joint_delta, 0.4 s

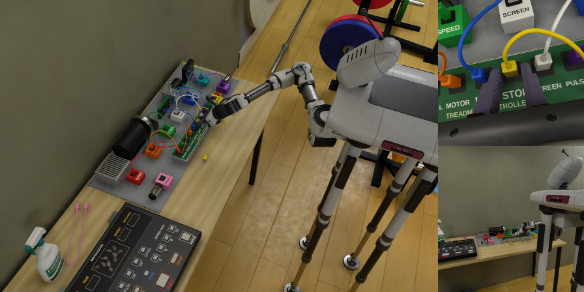R joints 65 95 -102 119 45 -56 72, 815 -48 912, 71 0 -71, 1 -100 0, 27. Torso joints 648. Base. Camera 209 1309 2415, 23 -62 -75, -92 -39 4

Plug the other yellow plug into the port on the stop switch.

R513548544562570442531500 T496 B500500500
